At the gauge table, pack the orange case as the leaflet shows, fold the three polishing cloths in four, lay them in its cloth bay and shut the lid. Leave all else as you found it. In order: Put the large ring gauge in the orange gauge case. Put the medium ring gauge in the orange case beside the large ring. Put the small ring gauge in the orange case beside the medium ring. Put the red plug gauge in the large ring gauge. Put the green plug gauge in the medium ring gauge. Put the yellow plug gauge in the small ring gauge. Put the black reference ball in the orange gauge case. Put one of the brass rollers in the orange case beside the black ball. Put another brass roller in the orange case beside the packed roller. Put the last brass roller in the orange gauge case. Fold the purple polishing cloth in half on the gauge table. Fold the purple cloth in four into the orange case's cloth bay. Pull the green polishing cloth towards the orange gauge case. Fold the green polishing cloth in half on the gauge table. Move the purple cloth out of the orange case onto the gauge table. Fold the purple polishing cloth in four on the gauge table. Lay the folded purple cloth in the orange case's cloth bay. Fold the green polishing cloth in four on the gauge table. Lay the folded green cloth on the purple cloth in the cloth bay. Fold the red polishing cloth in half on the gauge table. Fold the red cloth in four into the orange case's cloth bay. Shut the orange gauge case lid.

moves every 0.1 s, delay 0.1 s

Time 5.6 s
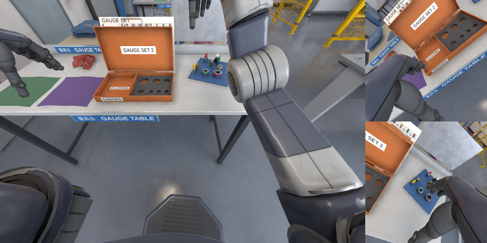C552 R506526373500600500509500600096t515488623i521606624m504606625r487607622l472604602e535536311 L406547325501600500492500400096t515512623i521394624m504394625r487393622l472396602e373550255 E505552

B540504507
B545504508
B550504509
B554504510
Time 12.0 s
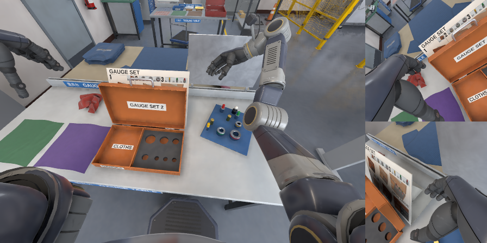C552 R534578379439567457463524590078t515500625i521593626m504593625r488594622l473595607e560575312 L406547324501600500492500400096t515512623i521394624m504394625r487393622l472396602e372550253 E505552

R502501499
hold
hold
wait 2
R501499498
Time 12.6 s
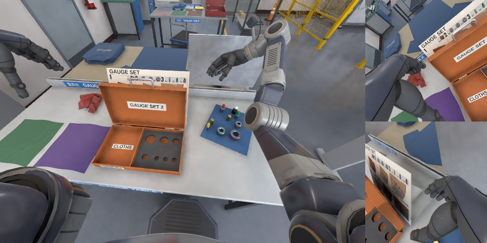C552 R534578379439566457462524589078t515500625i521593626m504593625r488594622l473595607e561575312 L406547324501600500492500400096t515512623i521394624m504394625r487393622l472396602e372550253 E505552

R502498497
hold
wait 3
Rt500497500i501504500m500502500r500494500l500499501
Rt500493500i502508500m501506500r500471493l502483504
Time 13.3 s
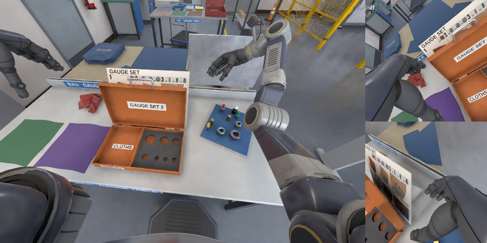C552 R534578379439566457462524589078t515500625i521593626m504593625r488594622l473595607e561575312 L406547324501600500492500400096t515512623i521394624m504394625r487393622l472396602e372550253 E505552

Rt500490499m502510500r502451471l505456495
Rt500491498i502508499m502511500r502454454l507445469
Ri501505499r503476453l505462451
Rr501494471l502487460
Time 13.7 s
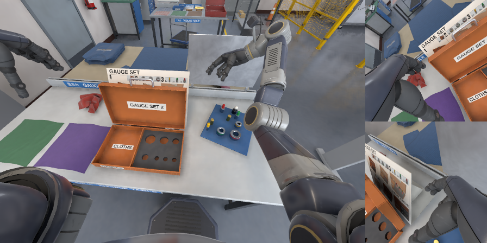C552 R534578379439566457462524589096t515491624i523602625m506603625r489546596l477552602e561575312 L406547324501600500492500400096t515512623i521394624m504394625r487393622l472396602e372550253 E505552

Rl499502482
Rr500500498l501500496
Rr500500499l501500498
hold
Rl500501497
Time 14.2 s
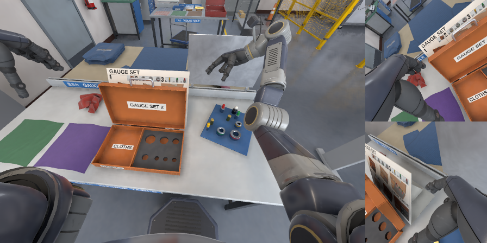C552 R534578379439566457462524589096t515488623i524605624m506606625r490540567l479538562e561575312 L406547324501600500492500400096t515512623i521394624m504394625r487393622l472396602e372550253 E505552

Rl500500499
Rl500500499
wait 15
R502500497t500502501i500499501m500499500
R508504493502500497500t500515502i500491501m500491500
R515508487505500494500t500516502i500488501m500488500
R521512481507500491500i500487500m500488500
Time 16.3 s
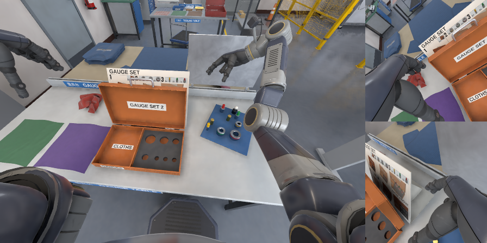C552 R536579378440568457463524590096t515491624i524602625m506604625r490540566l479539560e561577311 L406547324501600500492500400096t515512623i521394624m504394625r487393622l472396602e372550253 E505552

R525516477509501489500t500502500i500496500m500495500
R525519475509500488500t500501499i500497500m500495500
R524521475509500489500t500502500m500498500
R522522477509500489500t501514500i500493501m500493500r500500498l500501498
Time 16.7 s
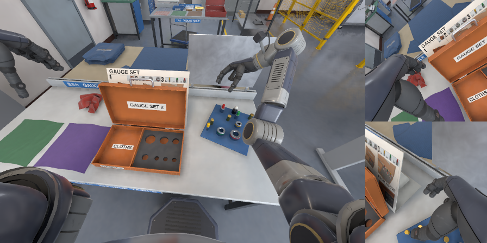C552 R546586369452581468467517593075t515503625i524592626m506593625r490540566l479539560e563590306 L406547324501600500492500400096t515512623i521394624m504394625r487393622l472396602e372550253 E505552

R521523477508500489500t500504500i500499500m500498500r500500499l500500499
R520524478507500489500t501513499i500494500m500493499r500500498l500501498
R518525479507501489500t499492499i500502499m500502500r500500501l500500501
R516526479507501490500
